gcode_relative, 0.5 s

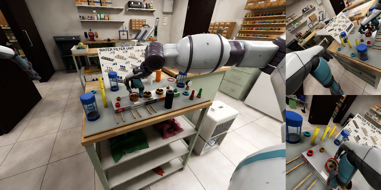R 671 -370 74, 0 1 -100, 100 1 0, 31, tips 24 23 136, 24 93 138, 9 56 79. L 797 49 226, 0 -1 -100, -65 76 -1, 119, tips 21 14 152, 30 -130 154, 6 -130 154. Camera 245 -59 392, 64 -56 -52, -66 -75 0

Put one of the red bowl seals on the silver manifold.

T1 G91 G1 X0.5 Y0.0 Z-3.0 A0.0 B0.0 C0.0 S15.6
T2 G91 G1 X-0.1 Y-0.2 Z0.0
